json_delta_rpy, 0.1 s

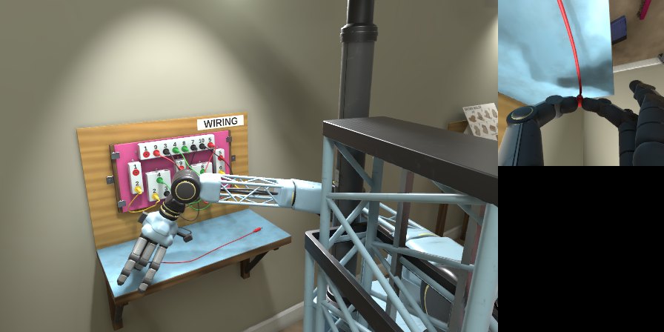R -501 605 785, -56 5 -83, -8 -100 0, 5, tips 0 -17 157, 30 94 176, 0 11 160, -30 94 176. Base. Camera -408 -321 1342, 25 92 -29, 96 -27 -1

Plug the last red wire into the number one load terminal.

{"arm": {"position": {"x": 7.3, "y": 5.5, "z": -0.5}, "rotation": {"roll": -0.2, "pitch": 0.3, "yaw": -0.7}, "grip": 0.00}, "base": {"forward": 0.0, "left": 0.0, "turn_left": 0.6}}
